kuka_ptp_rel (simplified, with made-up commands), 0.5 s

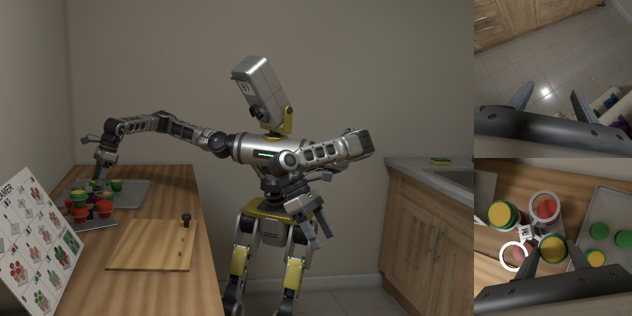R joints 33 104 -29 97 -89 76 35, 378 -570 139, 28 -19 -94, -56 -83 0, 54. L joints 116 25 -119 68 -94 99 113, 572 298 179, 11 58 -81, 98 -19 0, 72. Torso joints 363. Base. Camera 1516 439 607, -90 -36 -24, -38 92 4

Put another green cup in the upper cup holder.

R: PTP_REL {A1 -0.01, A2 -0.02, A3 1.17, A4 -0.25, A5 0.18, A6 1.14, A7 -0.23}
R: GRIP(73.8)
